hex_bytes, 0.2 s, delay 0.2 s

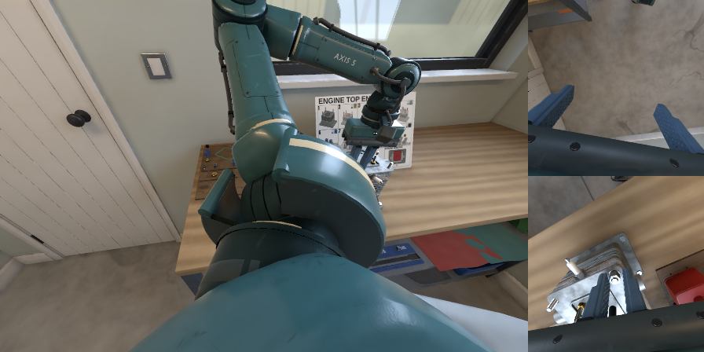R 247 280 377, 0 100 1, -100 -1 7, 19. L -459 231 -36, 0 100 0, -22 0 -98, 110. Base. Head -77 40. Camera 455, 0 64 77, 100 0 0

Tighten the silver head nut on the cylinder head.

8008008008057FD7F7D2C800800800800800800000800800800800800
